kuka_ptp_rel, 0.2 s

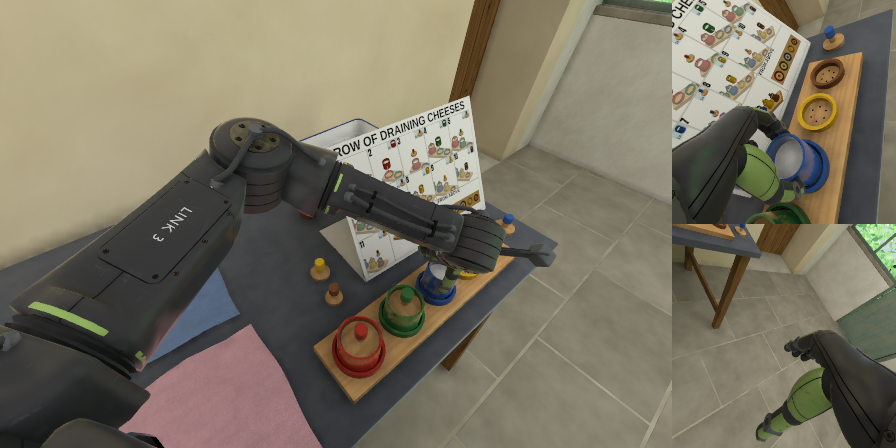R joints -44 40 92 115 87 -99 -26, 157 -569 190, 0 0 -100, 100 0 0, 96, tips 15 -12 123, 21 106 124, 4 106 125, -13 107 122, -28 104 102. L joints 92 3 -108 88 55 -77 104, 509 -62 81, 0 0 -100, -99 -15 0, 58, tips 15 -9 124, 24 -82 125, 6 -82 126, -10 -41 63, -22 -39 57. Torso joints 404. Base. Head 18 45. Camera 98 22 576, 67 22 -71, 31 -95 0

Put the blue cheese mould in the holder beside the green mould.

L: PTP_REL {A1 -0.77, A2 -0.18, A3 -0.39, A4 -0.39, A5 -0.72, A6 0.35, A7 0.29}
L: GRIP(53.5)
